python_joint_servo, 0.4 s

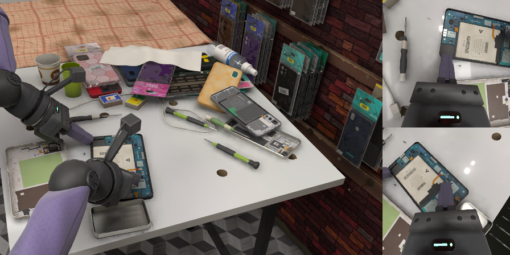R joints 59 44 -65 111 -141 43 28, 461 -42 21, 62 52 -59, 64 -77 0, 0. L joints 105 46 -123 131 -160 66 102, 410 102 15, 72 -11 -69, -15 -99 0, 0. Torso joints 202. Camera 300 -595 551, 35 73 -59, 92 -39 7
right.servo_j([1.035, 0.771, -1.138, 1.929, -2.467, 0.758, 0.488])
right.gripper.move(0.000)
left.servo_j([1.825, 0.797, -2.149, 2.284, -2.797, 1.160, 1.784])
left.gripper.move(0.000)
torso.move(0.202)

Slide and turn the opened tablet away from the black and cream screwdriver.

right.servo_j([1.032, 0.764, -1.147, 1.915, -2.466, 0.761, 0.483])
left.servo_j([1.810, 0.838, -2.106, 2.095, -2.769, 0.905, 1.607])
